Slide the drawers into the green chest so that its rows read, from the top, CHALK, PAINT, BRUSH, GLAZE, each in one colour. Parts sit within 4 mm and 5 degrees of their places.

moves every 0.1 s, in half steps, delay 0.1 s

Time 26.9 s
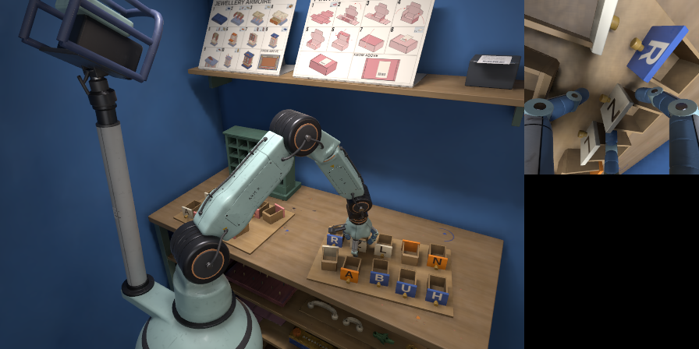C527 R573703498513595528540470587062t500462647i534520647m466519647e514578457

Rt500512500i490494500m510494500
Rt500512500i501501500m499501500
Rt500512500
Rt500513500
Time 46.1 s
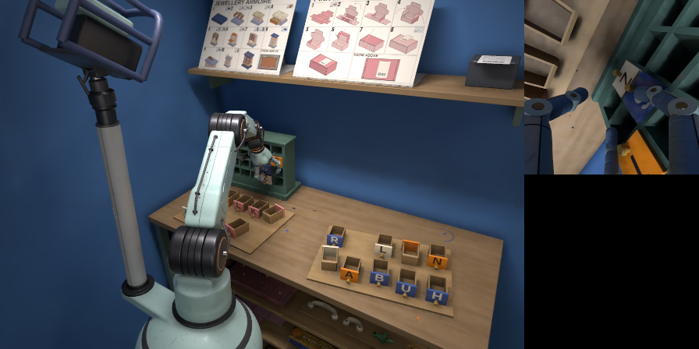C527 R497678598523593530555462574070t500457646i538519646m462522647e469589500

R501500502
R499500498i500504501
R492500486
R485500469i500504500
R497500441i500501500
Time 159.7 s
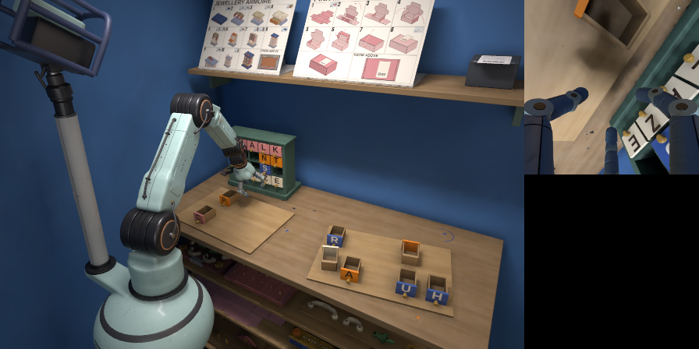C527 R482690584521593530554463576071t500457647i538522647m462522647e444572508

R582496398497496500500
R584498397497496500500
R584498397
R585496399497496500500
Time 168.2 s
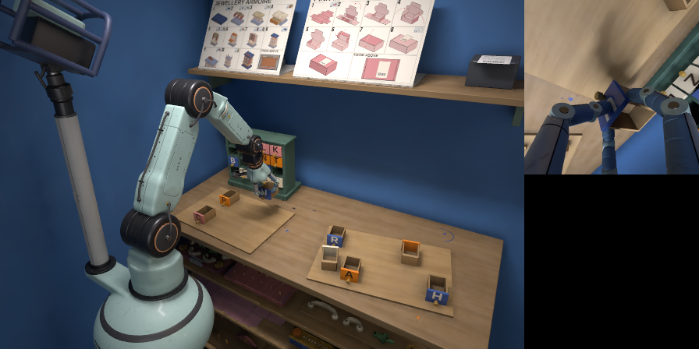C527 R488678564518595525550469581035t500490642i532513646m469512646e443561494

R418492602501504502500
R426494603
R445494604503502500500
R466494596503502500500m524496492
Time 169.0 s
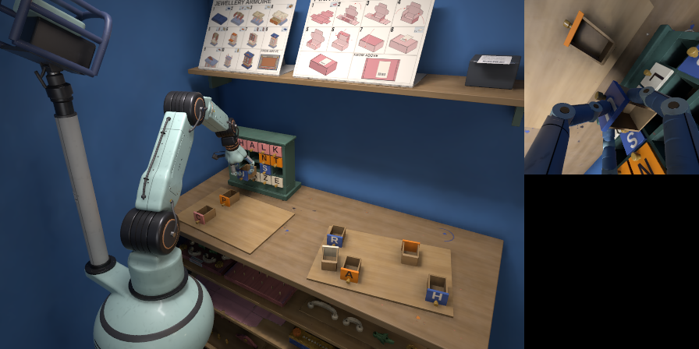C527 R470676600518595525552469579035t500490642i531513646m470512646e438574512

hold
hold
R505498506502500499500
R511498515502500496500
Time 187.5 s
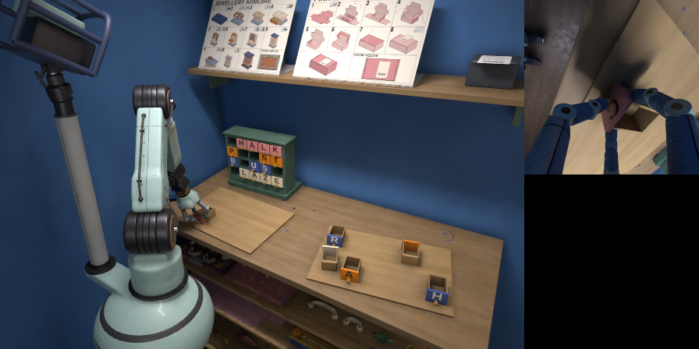C527 R421703558519595524559470575041t500485645i532516646m469516646e416566507

Ri478489492m522490491
Ri478492493m521492492
Rt500503498
Ri478494493m521494493
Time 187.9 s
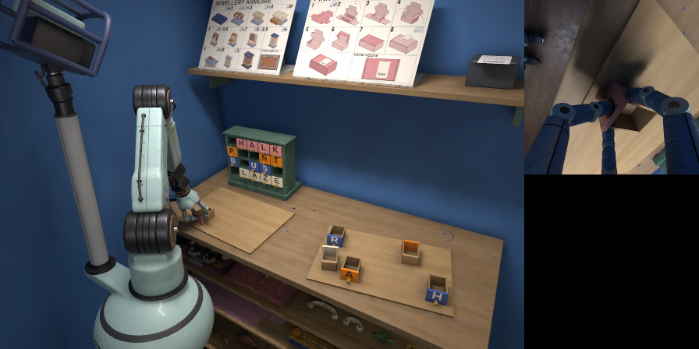C527 R421703558519595524559469575035t500490642i532512645m469511645e416566507

hold
Rt500504498m522495493
Ri479495493
R500496500
R501480502
R502460503
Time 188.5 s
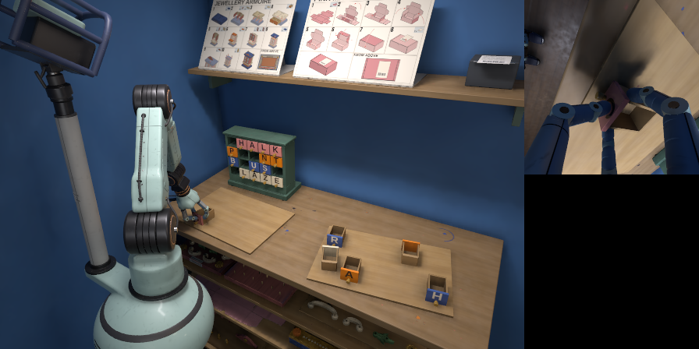C527 R421702559519595524559470575035t500490641i532512645m469511646e416564506

R509432519502500499500i478495493
R514408539502498499500
R522404561
R528408579500496500500
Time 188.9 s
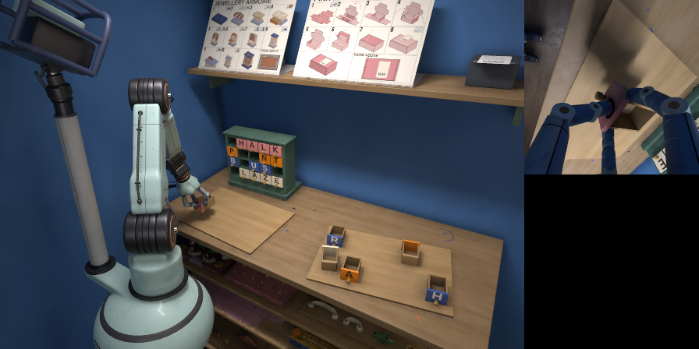C527 R424684566519595524558469575035t500490641i532512645m469511646e418558497

R531416591m522496492
R533420597500496500500
R536426597499494498500
R536428597
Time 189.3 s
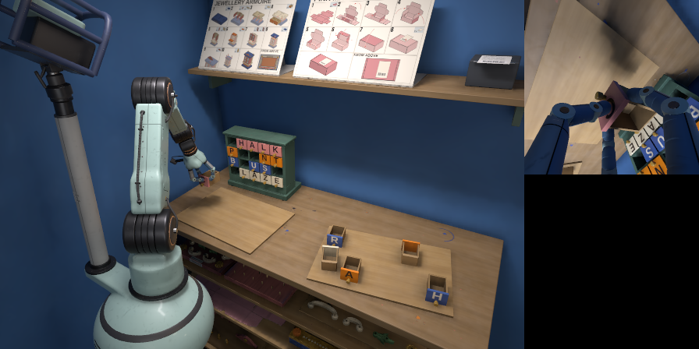C527 R431666586518595524555470578035t500490641i532512645m470512646e420559499

R539432598502496499500
R540436599502496499500
R543446597502496499500
R542460588502496499500
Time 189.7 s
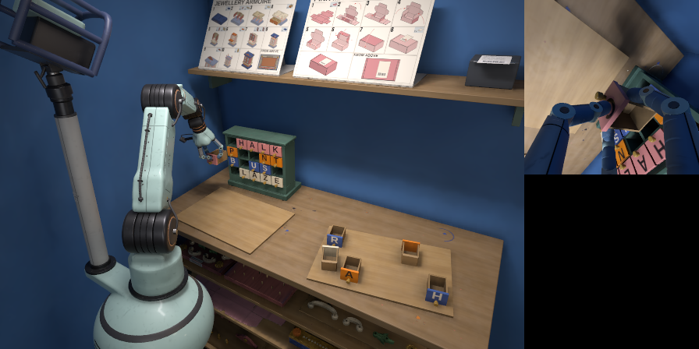C527 R439653607518595524553470579035t500490641i532512646m470512646e423568510

R535476566t500503499
R524492540
R510498517
hold
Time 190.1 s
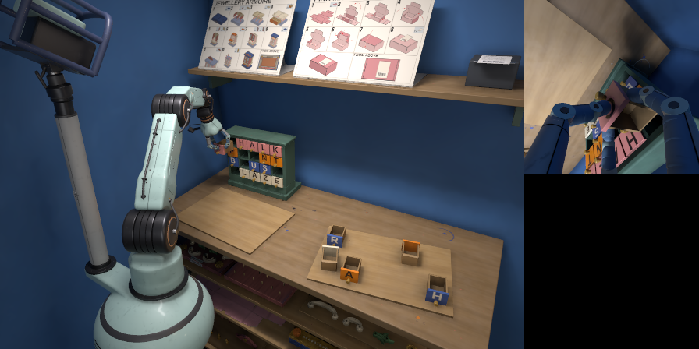C527 R445650617517595524552470580035t500490642i532512646m470512646e425576517

hold
hold
R507500510502500499500
R513500518504502499500i477496492m523496492
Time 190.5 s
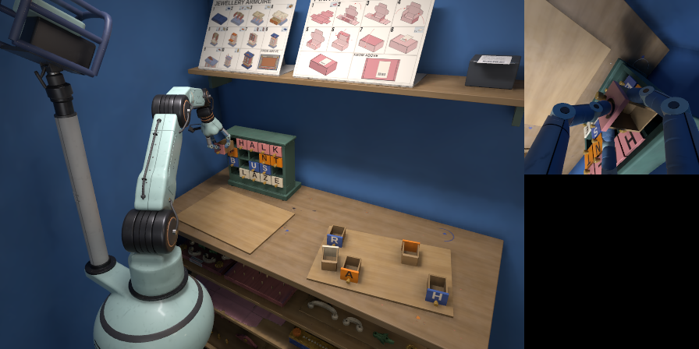C527 R445650618518595525552469580035t500490642i532512646m470512646e426577517

R518500524
R520500528
R521500532
R521502532
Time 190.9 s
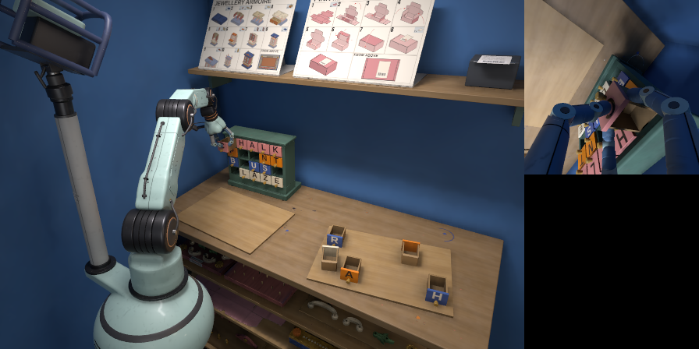C527 R449650624518595526553468579035t500490642i532513646m470512646e427583522

R517502527
R514500519
hold
R502500503
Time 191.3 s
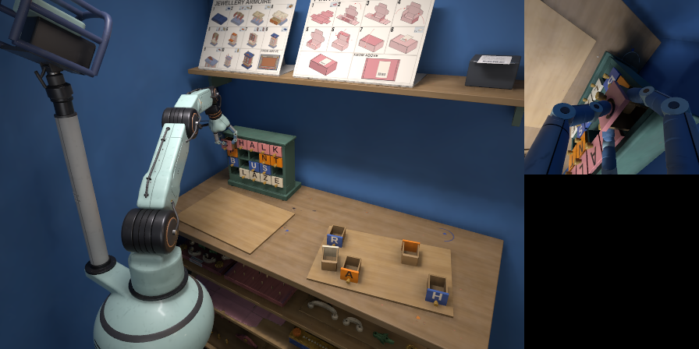C527 R452650628518595526553468579035t500490642i532513646m470512646e429590526

hold
hold
Rt500502499i482497495m517497495
Rt500501500i494499499m506499499
Rt500499500i501500500m499501500
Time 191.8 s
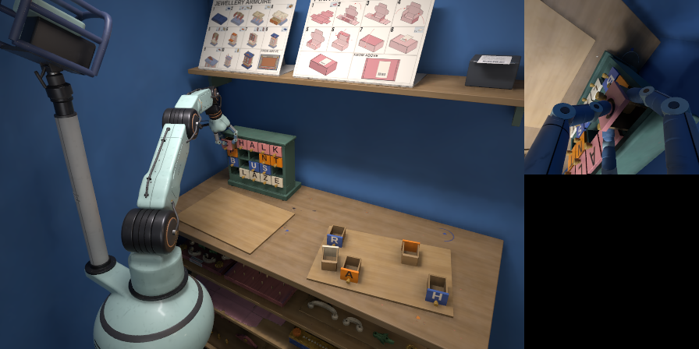C527 R452650628518595526553468579036t500490642i532513646m469512646e429590526

Rt500497500i503502500m498502500
Rt500495500i504502500m496502500
Rt500472503i513511500m487511500
Rt500472504i511511500m488511500
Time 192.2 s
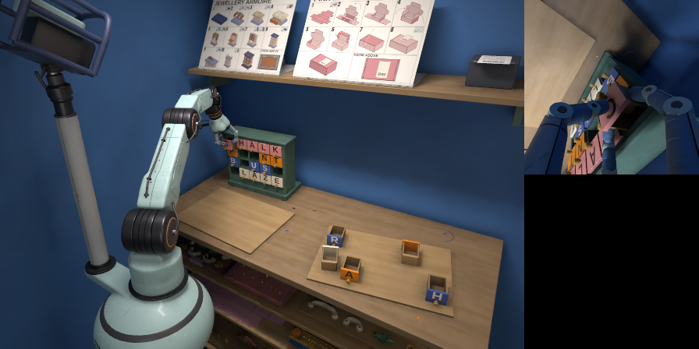C527 R452650628518595526553468579049t500482643i537516646m464515646e429590526

Rt500476503i505508500m494508500
Ri497501500m503501500
Rt500495501i494498501
R499500498
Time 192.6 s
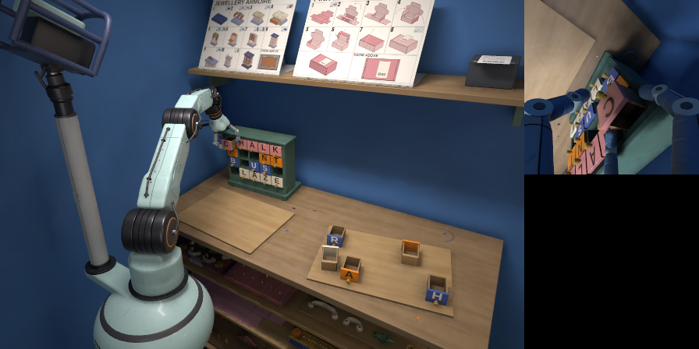C527 R452650628518595526553468579073t500458646i541523646m460522646e429590526

R493500490i497499500
R486500481
R480498470
R479500464
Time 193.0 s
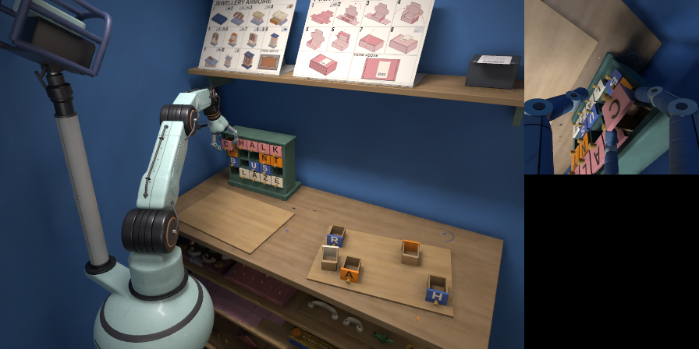C527 R450650624518595527553468579071t500457647i538521646m462522646e427584522

R490504463502502499500
R507510463503504498500
R524514468505506496500
R534514478508508497500
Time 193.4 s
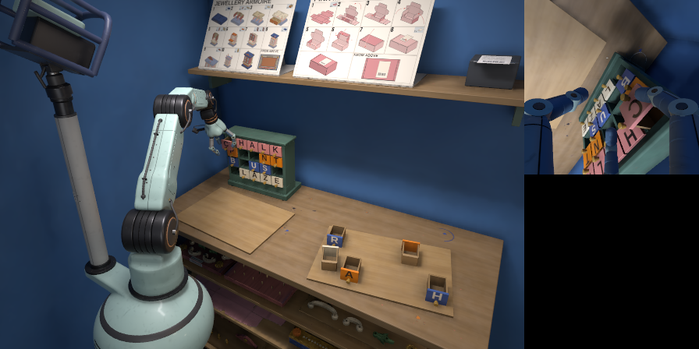C527 R451652617521594529554465576071t500457647i538521646m462522646e427575515

R533506501
R528498524
R523500538
R521502539
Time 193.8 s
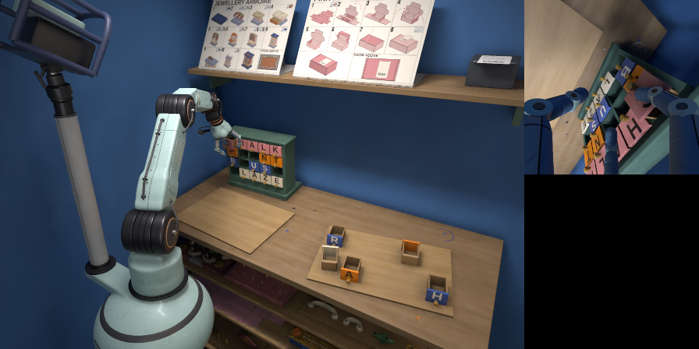C527 R457652620522593530556463574071t500457647i538521646m462522646e430578517

R516502528
R512500516
hold
hold
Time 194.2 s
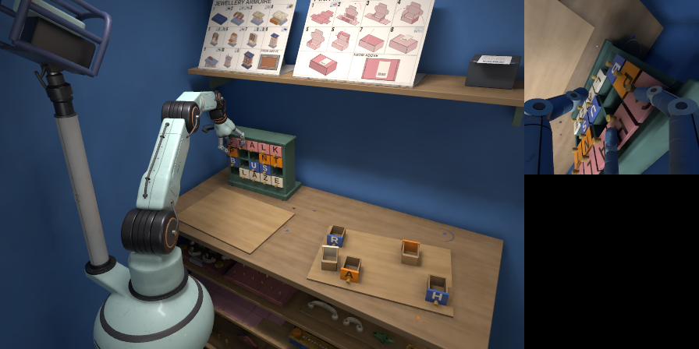C527 R459652624522593530555463574071t500457647i538519646m462522646e431583521

Ri500503500
Ri500504501
R499500498
R491500487
R484502467i499504500
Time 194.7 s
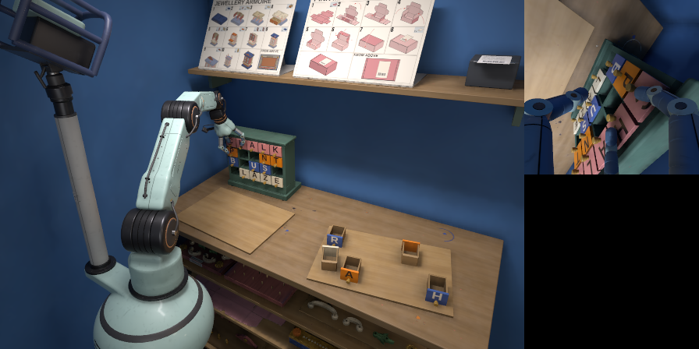C527 R459652623522593530555463574071t500457647i538522647m462522646e430581520

R491504433i500501500
R507510404i500499499
R533514392500498500500
R553520390498496501500
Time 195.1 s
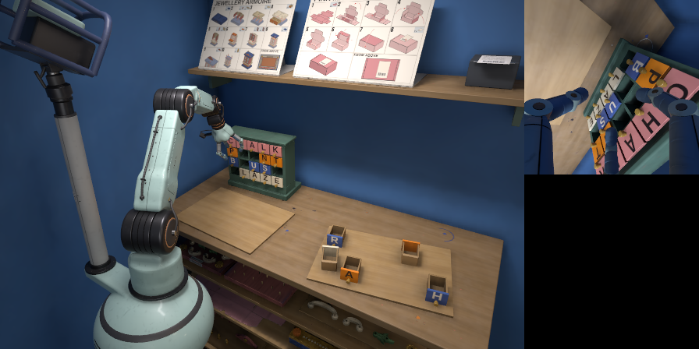C527 R460655605522592531555462574071t500457647i537522646m462522646e431567506

R564522391497496500500i500499500
R567522395497496500500
R570522395498496501500
R571522397498496501500
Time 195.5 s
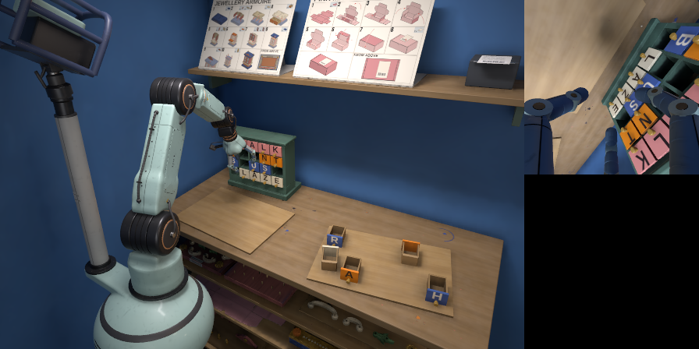C527 R474659582521593532552462576071t500457647i538522646m462522646e435557492

R572522398497496500500
R574522397497496500500
R572522395497496500500
R572522395499496498500
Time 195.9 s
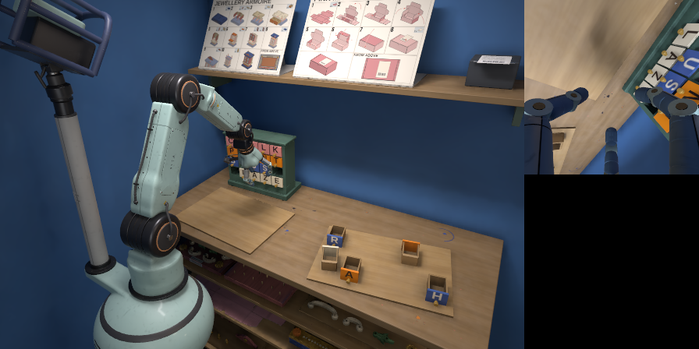C527 R490664559519593531550463578071t500457647i537522646m462522646e440554482

R571522397499496498500
R572522395497496500500
R572522395497496500500
R572524395497496500500
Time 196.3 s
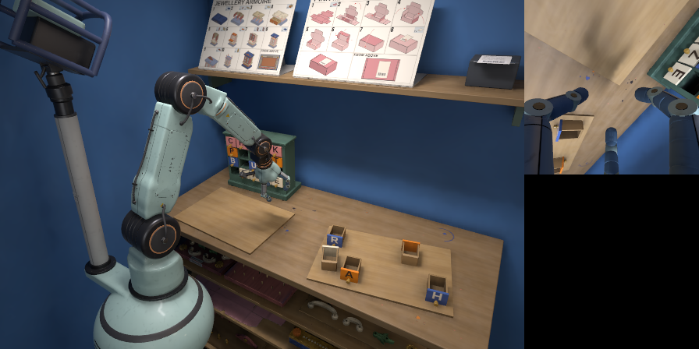C527 R505669536518593532548463580071t500457647i537522646m462522646e445552475

R571524397497496500500
R572524395499496498500
R570524395499496498500
R570524395497496500500
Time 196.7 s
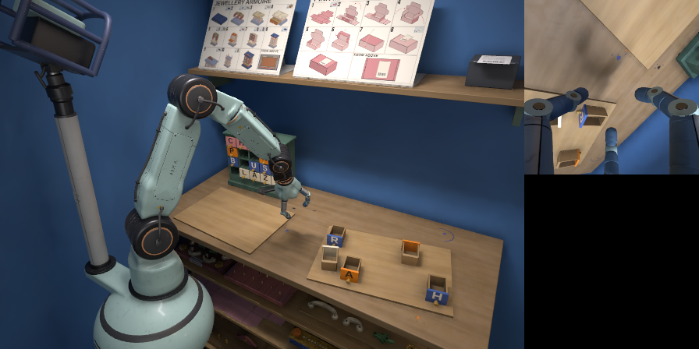C527 R520674514517593533545463581071t500457647i537522646m462522646e454554469

R571522397497496500500
R571524397497496500500
R571524397499496498500
R571524397499496498500
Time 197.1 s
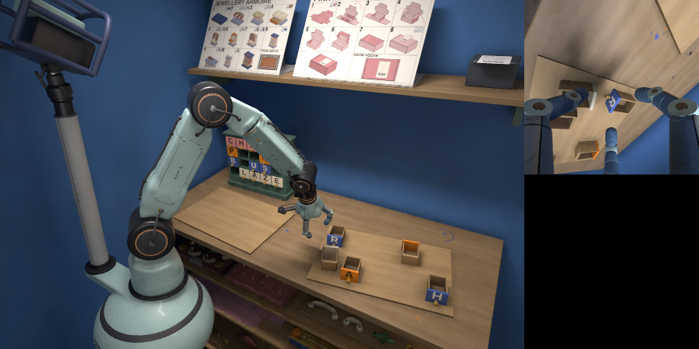C527 R536679492516593533542463583071t500457647i537522646m462522646e466559462

R570526395497496500500
R569528398498496501500
R563532407500496500500
R554534418
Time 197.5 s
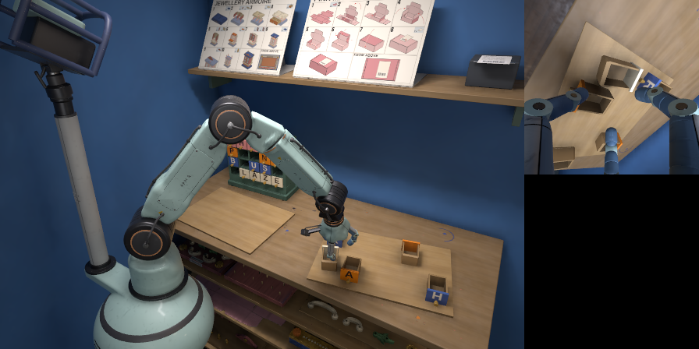C527 R550685470515593533540464584071t500457647i537522646m462522646e478567452

R536534447499498498500
R517530475
R504518495
hold
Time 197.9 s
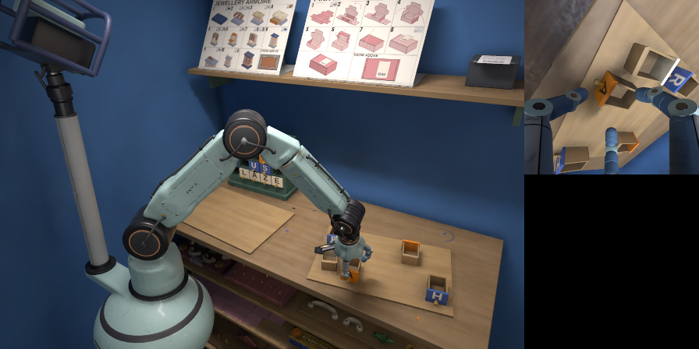C527 R555691462515593533539464585071t500457647i537522646m462522646e484573448

hold
hold
R501518502
R502538503497502500500
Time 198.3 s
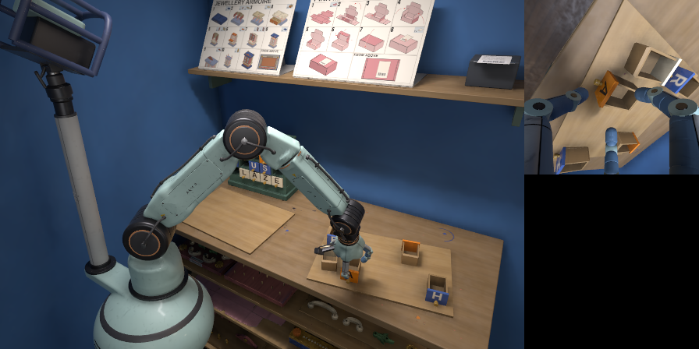C527 R555692462515593533539464585071t500457647i537522646m462522646e485573448

R501548502
R500548500500500500500
R499538498
R500524500
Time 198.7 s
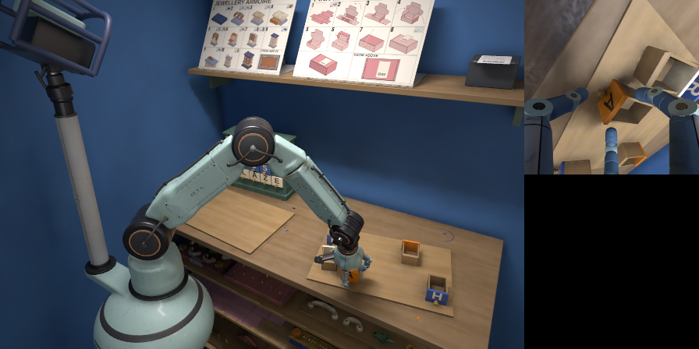C527 R556702462515593532539464585071t500457647i537522646m462522646e489579448

R500512500
R500504500
hold
Rt500506500i495497500m505498500
Rt500512500i490494500m511495500
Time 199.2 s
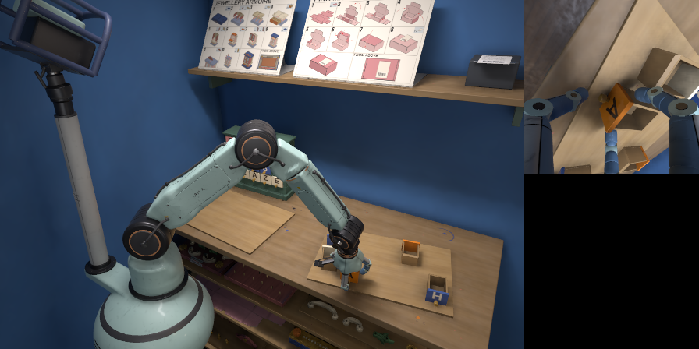C527 R556704462515593532539464585071t500457647i537522646m462522646e490580448

Rt500512500i490494500m510494500
Rt500512500i490494500m510494500
Rt500512500i501501500m499501500
Rt500512500
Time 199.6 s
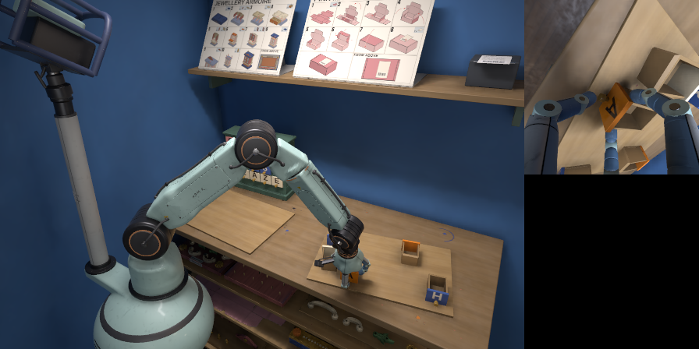C527 R556703463515593532539464585052t500471647i532517647m468517647e490580448

Rt500513500
Rt500512500
Rt500501498i493497498m507496498
Rt500503496i485492496m514492496
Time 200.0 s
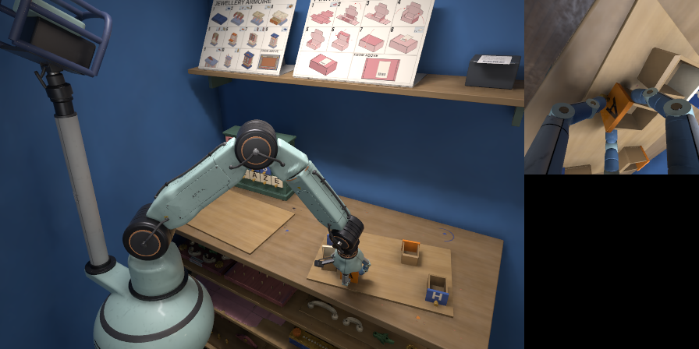C527 R556704462515593532539464585044t500486647i533519647m466519647e490580448

Rt500507493i479488492m521488492
Rt500510494i478489492m522489492
Rt500507496
Rt500503498
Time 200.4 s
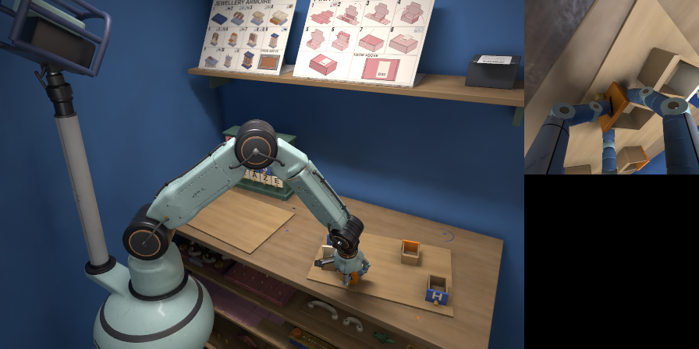C527 R556703462515593532539464585035t500491641i531512645m468512645e490580448

hold
hold
R500482500
R498462504
R489440518m522495493
